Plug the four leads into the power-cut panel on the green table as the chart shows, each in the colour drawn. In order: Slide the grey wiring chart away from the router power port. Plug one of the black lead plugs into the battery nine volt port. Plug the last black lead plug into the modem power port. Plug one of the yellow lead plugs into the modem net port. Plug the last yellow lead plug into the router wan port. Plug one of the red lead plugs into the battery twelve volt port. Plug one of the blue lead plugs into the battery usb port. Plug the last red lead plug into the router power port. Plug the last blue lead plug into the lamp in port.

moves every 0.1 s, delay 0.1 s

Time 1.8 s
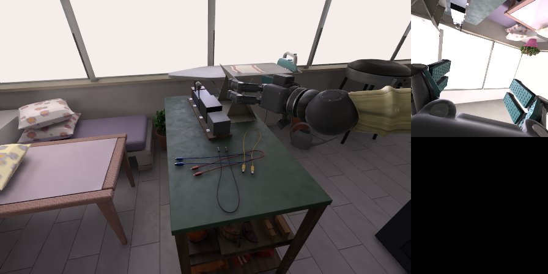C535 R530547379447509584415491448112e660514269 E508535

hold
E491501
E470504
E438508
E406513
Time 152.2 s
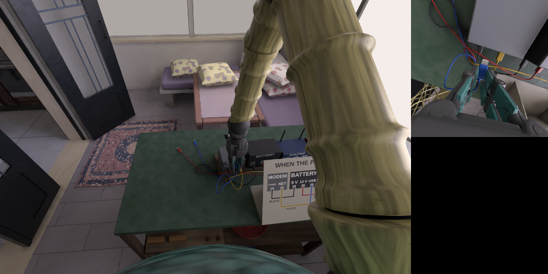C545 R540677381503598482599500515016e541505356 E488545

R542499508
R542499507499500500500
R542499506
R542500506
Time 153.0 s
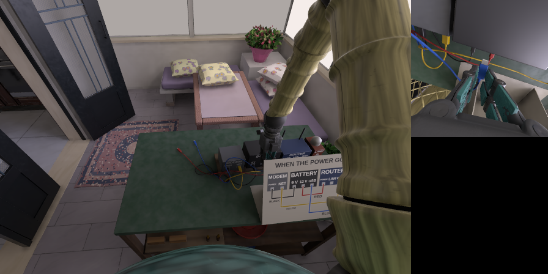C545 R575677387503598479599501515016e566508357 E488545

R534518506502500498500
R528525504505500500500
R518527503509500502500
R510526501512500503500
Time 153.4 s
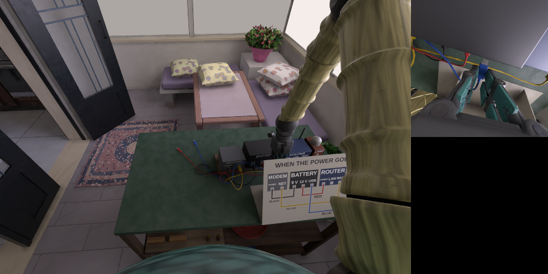C545 R590688389503599485599500515016e579517360 E488545

R505521501511500502500
R502515501509500502500
R500510501506500501500
R500506500503500501500
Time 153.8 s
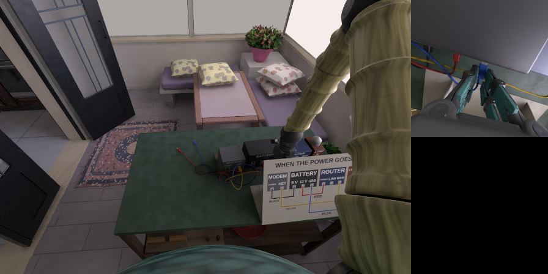C545 R592695390500600498599500515016e586521360 E488545

hold
hold
hold
hold
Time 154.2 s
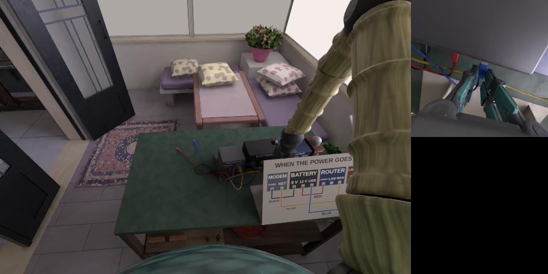C545 R592696390499600499599501515016e587522360 E488545

R499500500
hold
hold
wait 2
R499501501501500500500
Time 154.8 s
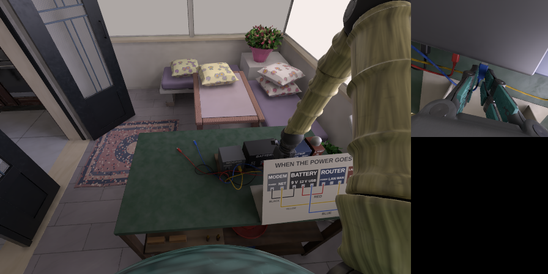C545 R592696390499600499599501515016e587522360 E488545

R499502503
R499501504
R499500504
R499499504
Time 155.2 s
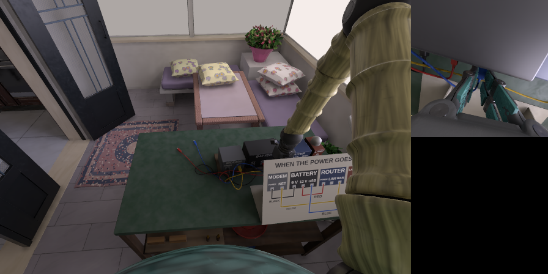C545 R592697391499600500599501515016e587523361 E488545

R499499504
R499499505
R499501506
R499501506
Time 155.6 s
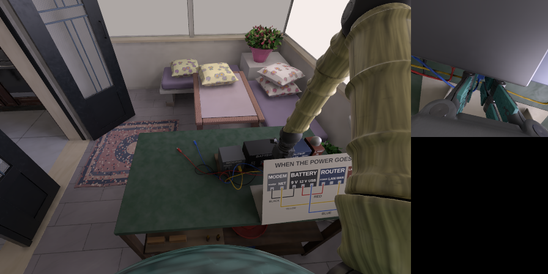C545 R592697393499600500599501515016e586523361 E488545

R498501507
R498501507501500499500
R498501508
hold
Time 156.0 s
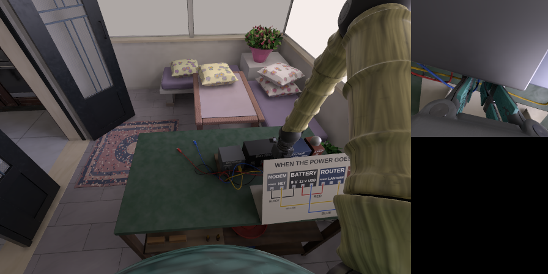C545 R591697395500600500599500514016e585523362 E488545

hold
R500501501
R500501499
hold
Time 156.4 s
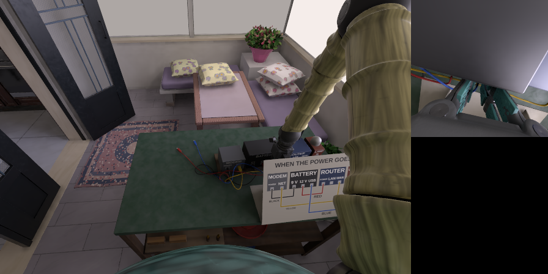C545 R591697394500600501599500515016e585523362 E488545

hold
R499500499500500500514
hold
R500499499
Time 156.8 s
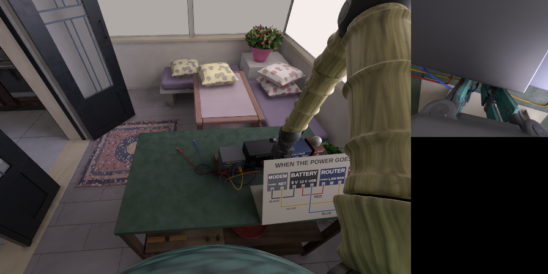C545 R591697394500600501599500514030e585523361 E488545

R500496498499500500500
R499490497497500500500
R498484497495500500500
R496478496494500499500
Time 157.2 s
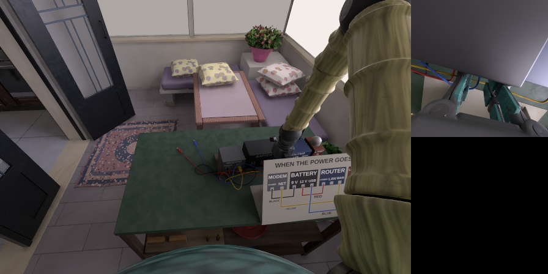C545 R591693393500600497599500515030e584520360 E488545

R494472496493500499500
R491466497492500498500
R486464497491500498500
R471472497493500499500
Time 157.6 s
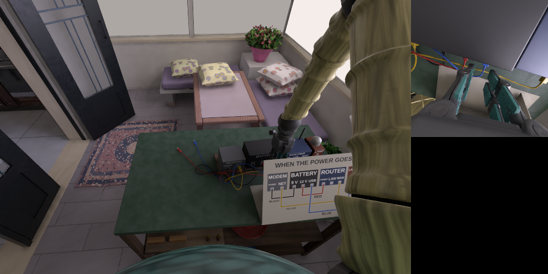C545 R587679392502599485599500515030e577510357 E488545

R456482496496500499500
R448491494
R446497492
R447500490500500501500
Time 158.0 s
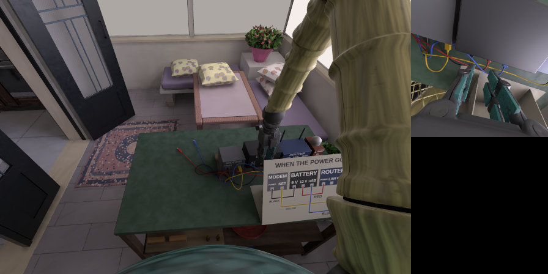C545 R566674389503598482599500515030e560505356 E488545

R449500491501500501500
R449500491501500501500
R449500494501500501500
R449497504503500501500
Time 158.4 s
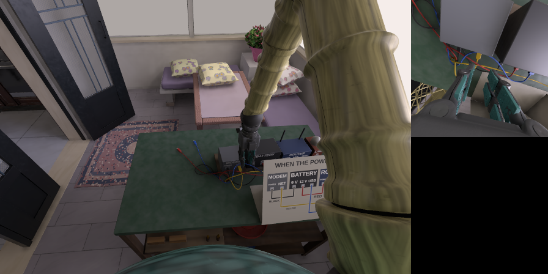C545 R543674386502599484599500515030e544504355 E488545

R451495516505499502500
R458492530513497503500
R467491541522495505500
R471491540529494507500
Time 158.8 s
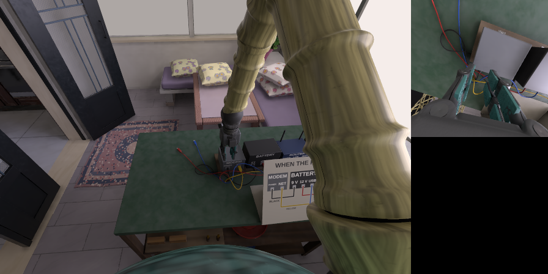C545 R525671398499600503598500519030e533502352 E488545

R473491536532493507500
R469491534532493507500
R462492532530493507504
R453495529521492505500
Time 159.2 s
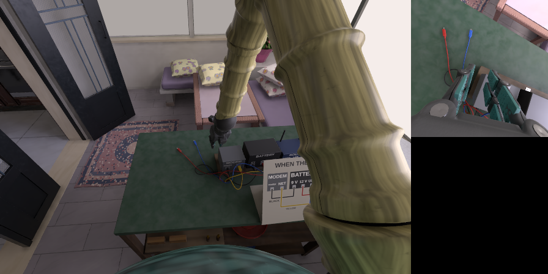C545 R511668414488588546596498529030e526503351 E488545

R446497527512491502510
R443501523504490500500
R444505519497490497500
R451514516488492493500
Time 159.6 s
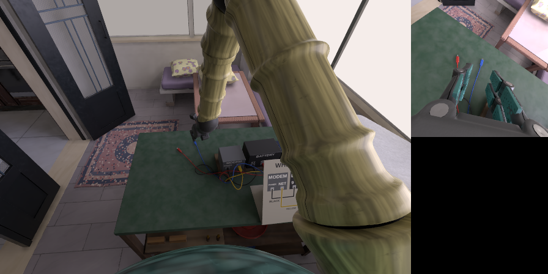C545 R490668423481584551592496540040e516507351 E488545

R458522513480492490500
R467530510475493488500
R475535508474494488503
R481538505479494490503
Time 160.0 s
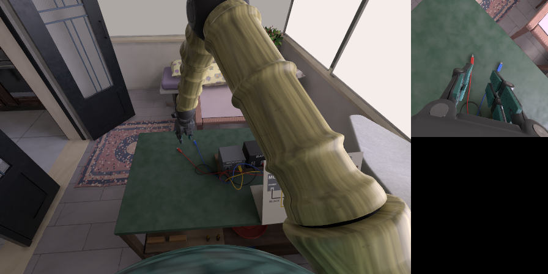C545 R471681429493599515585498553041e505526357 E488545

R484539504484495492500
R487536502491498495500
R492531501
R497521500
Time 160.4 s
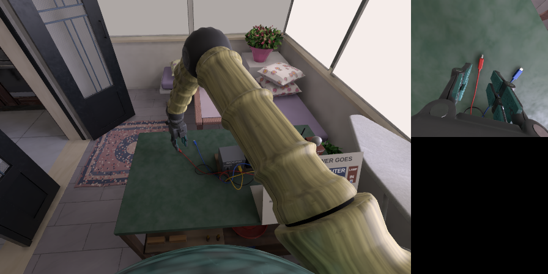C545 R465697430500600499582500557043e501547362 E488545

R500512500
R500506500
R500503499
hold
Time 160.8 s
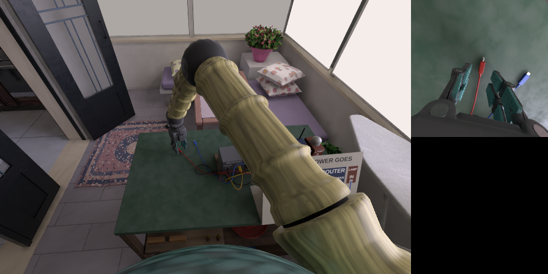C545 R465701431500600500583500556043e500550363 E488545

hold
hold
hold
R500500500499500500495
R500500500497499498500
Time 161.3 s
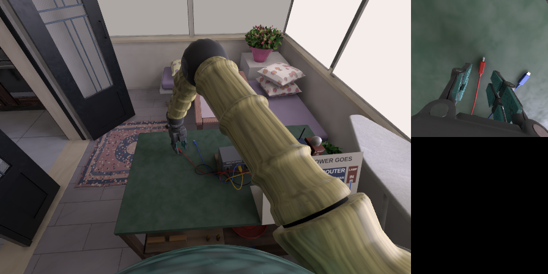C545 R465701431500600499583500556042e500550363 E488545

R500501501494497495491
R500502501493496494500
R500503501492497493496
R501502501492497493500
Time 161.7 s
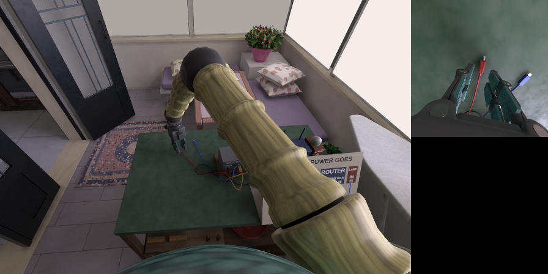C545 R466702431509599489580500560029e498557363 E488545

R501502500492497493496
R500501501492497494500
R500502501492497494500
R501503501494498496500
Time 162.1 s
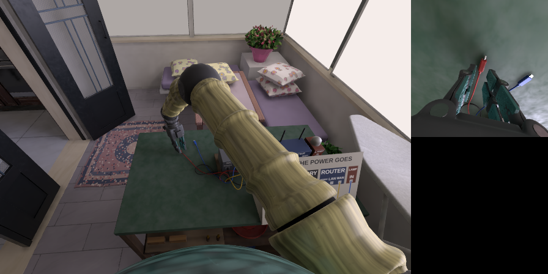C545 R466702431518596477577500564025e496568364 E488545

R500505500498499498500
R500506500
R500506499
R500505499
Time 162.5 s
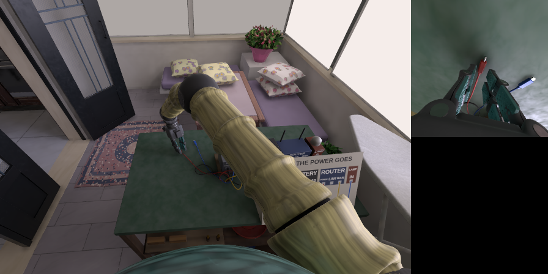C545 R466705431520595476576500565025e496572364 E488545

R500503500
R500502500
R500502500
R500502500
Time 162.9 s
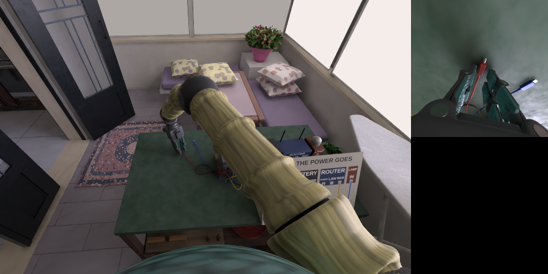C545 R466706431520595476576500565025e496573364 E488545

R500502500
R500502500
R500500500
hold
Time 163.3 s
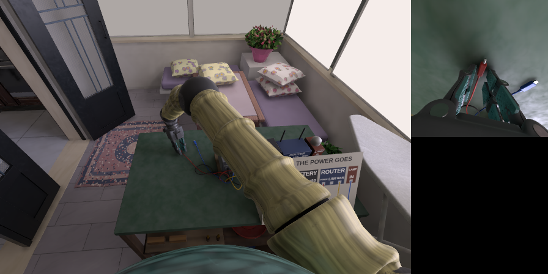C545 R466706432520595476576500565025e496574364 E488545

hold
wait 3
R500500500500500500475
R499499500
hold
